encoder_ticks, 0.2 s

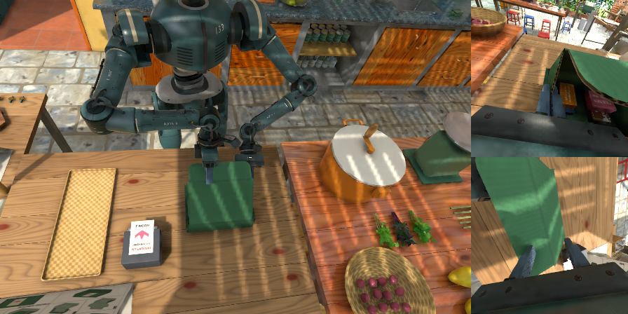R joints 81 29 -86 104 63 -91 -1, 493 -99 233, 32 -9 -94, 91 -24 34, 58. L joints 57 33 -97 103 -12 -56 92, 532 58 123, 85 -25 -46, -29 -96 -2, 2. Torso joints 489. Base. Camera 934 -288 1023, -49 31 -81, 38 92 12
2974,2384,1069,3234,2765,1009,2032,58,2698,2429,939,3224,1912,1406,3090,2,489,0,0,2048

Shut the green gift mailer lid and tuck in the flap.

2955,2384,1033,3218,2736,1053,2036,48,2703,2430,940,3225,1923,1410,3086,0,488,0,0,2048
